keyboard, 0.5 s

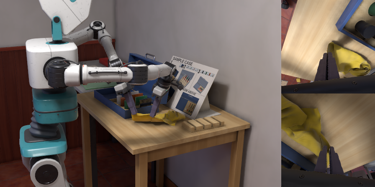R 65 674 1755, -27 95 15, -39 4 -92, 9. L -31 675 1788, 35 93 -13, 39 -1 92, 2. Base. Camera 744, 0 31 95, 100 0 0

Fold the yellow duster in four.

R> a34 r110 s39 k1 e12 x9 L> a23 r112 s19 k2 e11 l2 x2
